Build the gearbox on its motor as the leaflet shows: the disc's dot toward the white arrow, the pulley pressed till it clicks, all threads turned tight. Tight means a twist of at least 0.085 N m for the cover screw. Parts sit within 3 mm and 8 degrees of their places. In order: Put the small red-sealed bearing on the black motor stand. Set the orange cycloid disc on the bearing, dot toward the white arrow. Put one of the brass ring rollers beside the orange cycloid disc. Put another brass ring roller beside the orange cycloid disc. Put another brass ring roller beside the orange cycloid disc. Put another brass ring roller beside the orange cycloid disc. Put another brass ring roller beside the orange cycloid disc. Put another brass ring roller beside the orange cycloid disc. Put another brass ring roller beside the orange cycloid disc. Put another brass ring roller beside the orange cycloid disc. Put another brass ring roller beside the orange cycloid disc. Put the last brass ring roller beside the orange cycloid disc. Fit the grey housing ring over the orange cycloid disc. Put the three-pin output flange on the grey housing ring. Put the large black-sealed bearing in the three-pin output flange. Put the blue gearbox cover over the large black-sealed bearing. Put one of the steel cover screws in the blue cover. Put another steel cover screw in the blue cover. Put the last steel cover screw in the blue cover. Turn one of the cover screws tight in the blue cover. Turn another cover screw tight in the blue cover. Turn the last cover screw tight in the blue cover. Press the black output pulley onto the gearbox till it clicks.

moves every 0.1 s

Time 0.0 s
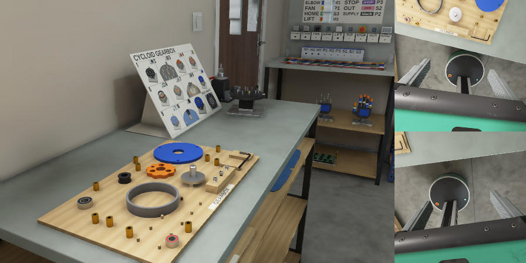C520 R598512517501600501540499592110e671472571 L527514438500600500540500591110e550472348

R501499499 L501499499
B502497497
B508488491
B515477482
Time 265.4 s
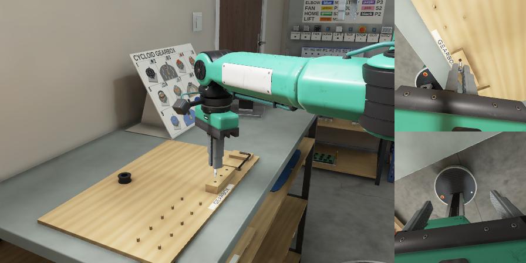C520 R627512556500600500563500578110e699460615 L512584430500600500454500589009e565526353

L505472527500499500500
L506480532500494500500
L506489533500488500500
L507494535500485500500
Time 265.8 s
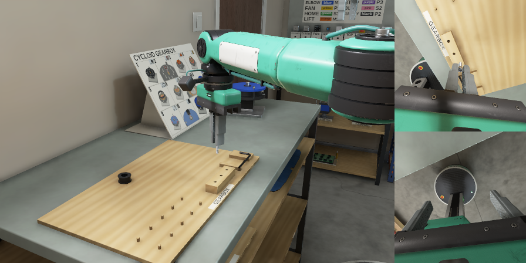C520 R627512556500600500563500578110e699460615 L514575442500600500446500584009e556522360

L508493540500483500500
L508492547500483500500
L508493550500484501500e468479536
L509493552501485501500e469478540
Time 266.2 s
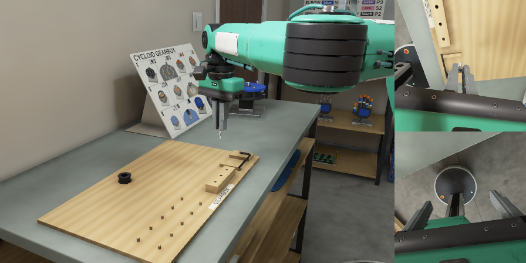C520 R627512556500600500563500578110e699460615 L517573462500600499427501568009e543515373

L509492552501485500500e471479543
L510492552501484500500e473480546
L509492552500484500500
L509492552500484500500
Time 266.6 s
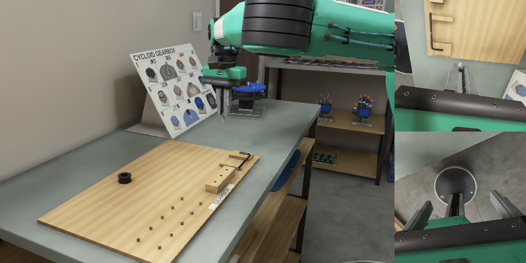C520 R627512556500600500563500578110e699460614 L520570485500600500413500550009e531506393

L508493552500484501500
L509493552501485501500
L509492551501485500500e488486552
L509492551501484500500e491486553
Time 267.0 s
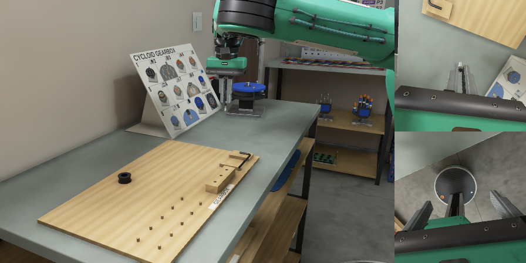C520 R627512556500600500563500578110e699460614 L524567507500600500404501528009e524500415

L509492552501484501500e494489553
L509493552500485501500e497492554
L508493551500485501500e500493553
L509493551501484500500e503493554
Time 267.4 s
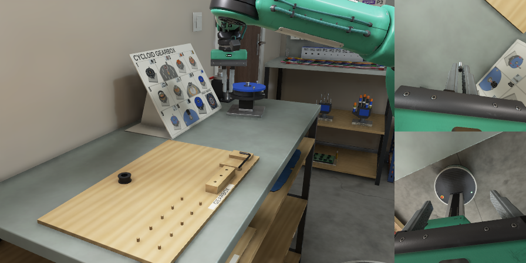C520 R627512556500600500563500578110e699460614 L527565530500600499400500504009e523495438

L509492551501484500500e505495552
L509492552501485501500
L508493550501485501500
L507494543501484500500
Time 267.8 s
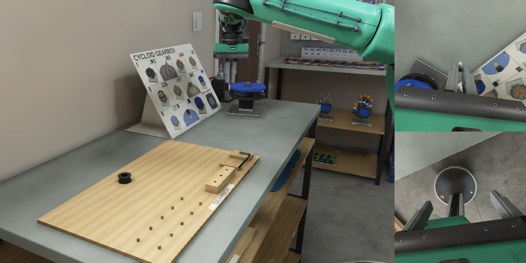C520 R627512556500600500563500578110e699459614 L531562553500600500402500481009e526494460

L506495534500483500500
L505495530500483501500
L505495531501485501500
L506495540501488501500
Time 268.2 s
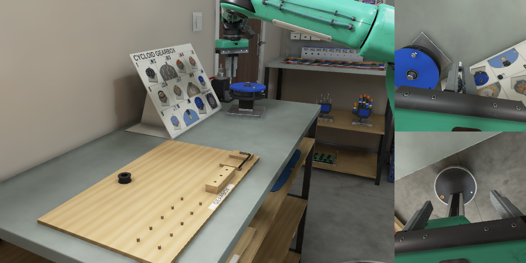C520 R627512556500600500563500578110e699459614 L533560568500600500410500457009e531493475

L508495547501491500500
L509497549500491500500
L508498546500490501500
L507501538501490501500
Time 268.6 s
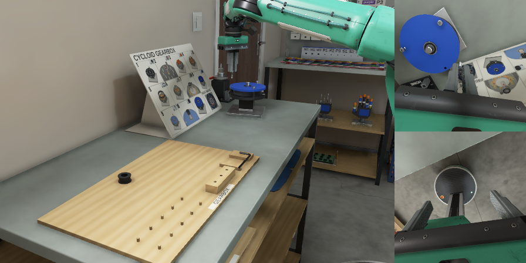C520 R627512557500600500563500578110e699459614 L536559589500600499417500444009e542497496

L505505527501491501500
L502511518501495501500
L501517513
L501515506
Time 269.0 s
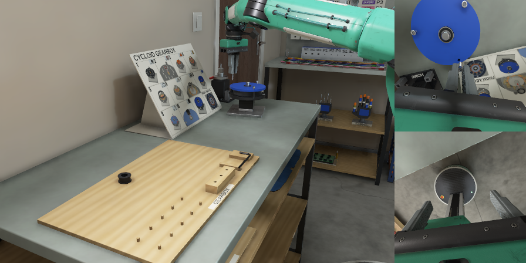C520 R627512557500600500563500578110e699459614 L538564599500600500422500437009e549502506

L501509501
hold
hold
hold
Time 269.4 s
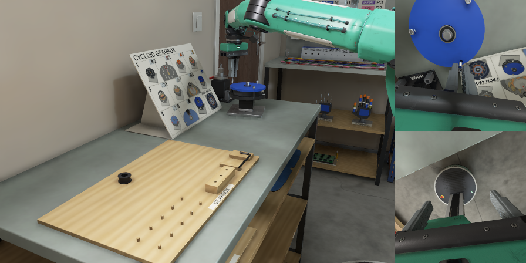C520 R627512557500600500563500578110e699459614 L538567599500600500422500437009e550504507

hold
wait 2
L500499497
L499500496
hold
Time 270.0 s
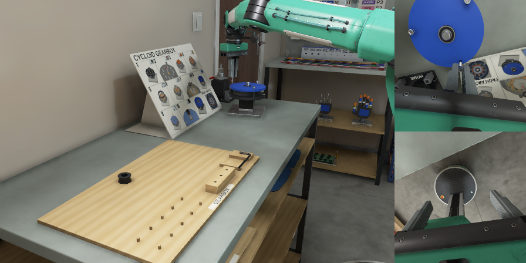C520 R627512557500600500563500578110e699459614 L538567599500600500422500437009e549504506

hold
hold
hold
L501501499
L501503499
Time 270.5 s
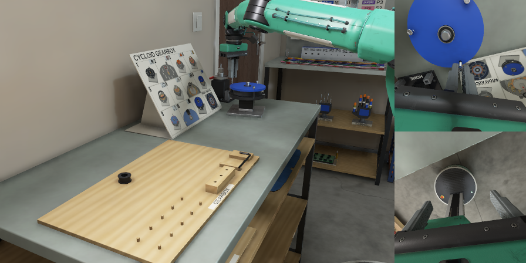C520 R627512557500600500563500578110e699459614 L538568599500600500422500437009e549504506

L501504499
L500503499
L500502499
L500501498
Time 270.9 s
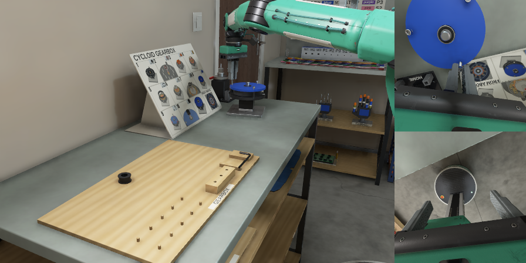C520 R627512557500600500563500578110e699459614 L538569599500600500422500437009e549505507

hold
hold
L501500498
hold
L500500498
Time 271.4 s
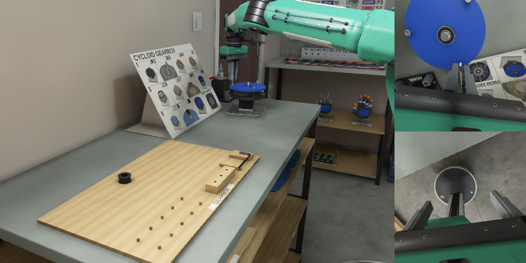C520 R627512557500600500563500578110e699459614 L538570599500600500422500437009e549505506

L500500498
L500501498
L500502498
L500503498
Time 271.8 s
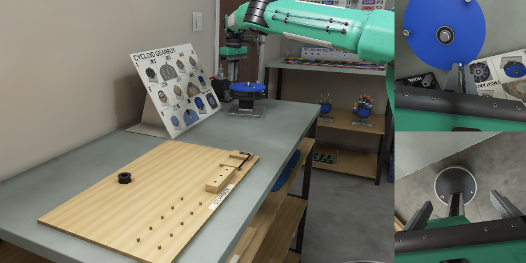C520 R627512557500600500563500578110e699459614 L538570599500600500422500437009e549506506

L501504498
L501504498
L500504498
L500504498
